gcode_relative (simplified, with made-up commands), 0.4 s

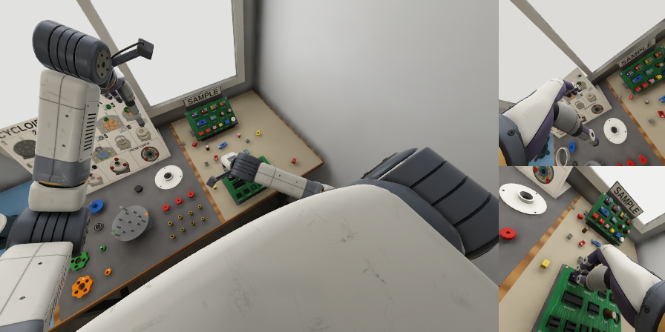R 444 -160 44, 1 0 -100, 100 -6 1, 0, tips 15 42 124, 24 50 125, 6 49 124, -10 40 63, -21 39 57. L 609 19 335, 0 0 -100, -100 0 0, 96, tips 15 12 123, 21 -106 124, 4 -106 125, -13 -107 122, -28 -104 102. Base. Camera 107 -36 690, 44 -27 -86, -53 -85 0

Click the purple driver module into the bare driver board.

T1 G91 G1 X-0.2 Y-0.7 Z-8.0
T1 M100 (thumb) 0.2 8.5 -3.9
T1 M100 (index) -1.3 -5.0 -1.3
T1 M100 (middle) -0.1 -2.5 -1.1
T1 M100 (ring) 0.1 0.5 -3.1
T1 M100 (little) -0.5 1.6 -2.8
